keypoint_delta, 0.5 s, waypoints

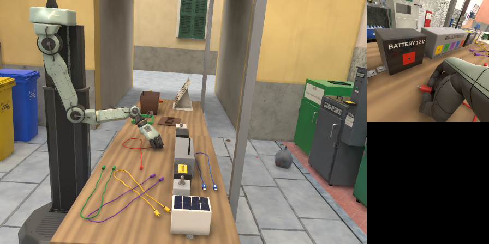R -104 700 1714, 36 91 20, 53 -2 -85, 9, tips 23 37 128, 24 77 131, 8 52 90, -14 49 80. Base. Camera 697, 2 29 96, 100 -7 0

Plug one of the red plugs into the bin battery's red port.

R500502500503500495497500505t499504501i500495500m500500499r500500499 B500500500
